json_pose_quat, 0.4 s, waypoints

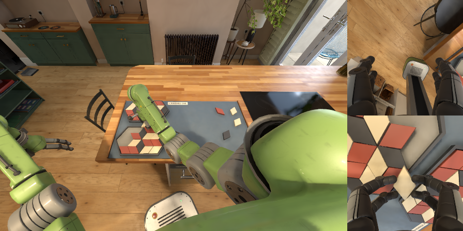R 566 -65 59, 0 -1 -100, 97 26 0, 27, tips 18 -23 131, 18 20 131, -18 20 131, -18 -22 131. L 508 382 153, 0 0 -100, 29 -96 0, 126, tips 18 74 147, 18 -74 147, -18 -74 147, -18 74 147. Base. Head -25 53. Camera 102 -30 714, 55 -25 -80, -42 -91 0
{"right": {"position": [0.566, -0.065, 0.059], "rotation": [0.002, 0.608, 0.794, -0.002], "gripper": 0.027, "thumb": [0.018, -0.023, 0.131], "index": [0.018, 0.020, 0.131], "middle": [-0.018, 0.020, 0.131], "ring": [-0.018, -0.022, 0.131]}, "left": {"position": [0.508, 0.382, 0.153], "rotation": [0.000, -0.989, -0.148, 0.000], "gripper": 0.126, "thumb": [0.018, 0.074, 0.147], "index": [0.018, -0.074, 0.147], "middle": [-0.018, -0.074, 0.147], "ring": [-0.018, 0.074, 0.147]}, "base": [0.000, 0.000, 0.000], "head": [-0.431, 0.918]}

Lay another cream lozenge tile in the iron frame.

{"right": {"position": [0.567, 0.003, 0.049], "rotation": [0.001, 0.673, 0.740, 0.001], "gripper": 0.012, "thumb": [0.018, -0.018, 0.128], "index": [0.018, 0.011, 0.127], "middle": [-0.018, 0.010, 0.126], "ring": [-0.018, -0.012, 0.127]}, "left": {"rotation": [0.000, -0.989, -0.148, 0.001]}}
